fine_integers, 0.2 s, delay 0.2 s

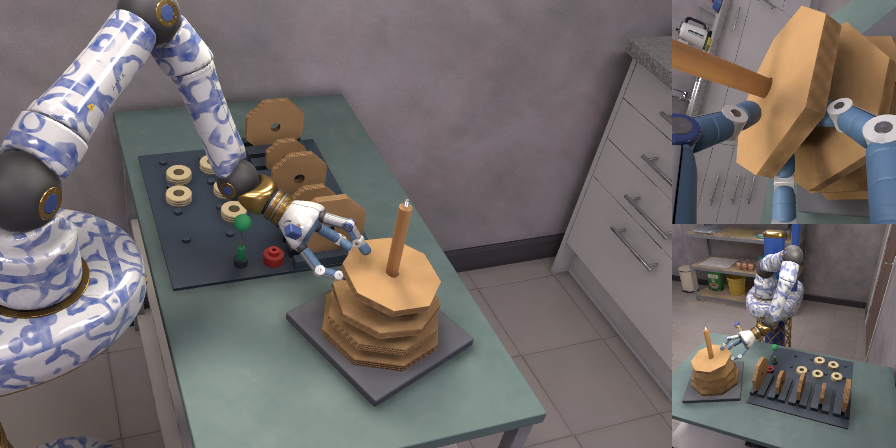R 586 -42 157, 66 -68 -32, -23 23 -95, 41, tips 0 -28 146, 24 14 146, -24 15 147. Base. Camera 43 -947 1091, 37 68 -63, 91 -39 11
58587,-4167,15723,-8526,20839,-14893,4059,0,-2830,14609,2423,1431,14628,-2444,1455,14663,0,0,0

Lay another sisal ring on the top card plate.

58591,-4171,13589,-8556,21019,-14674,4105,0,-2880,14613,2359,1386,14616,-2474,1444,14657,1,-12,0
